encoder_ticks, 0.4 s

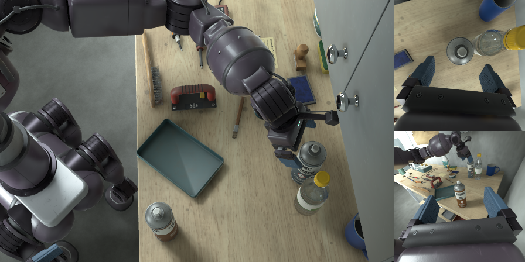R joints 34 2 11 113 -101 88 -42, 567 -79 263, 19 98 -7, 98 -19 5, 94. L joints 54 60 -30 80 54 -83 -141, 731 448 183, 44 15 -89, 32 -95 0, 94. Torso joints 259. Camera 858 25 1175, -30 27 -91, 75 66 -5
2440,2069,2174,3330,894,3047,1572,94,2659,2734,1710,2963,2659,1103,449,94,259

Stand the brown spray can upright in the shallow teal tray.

2440,2069,2174,3329,895,3047,1572,94,2646,2737,1709,3029,2664,1083,476,94,259
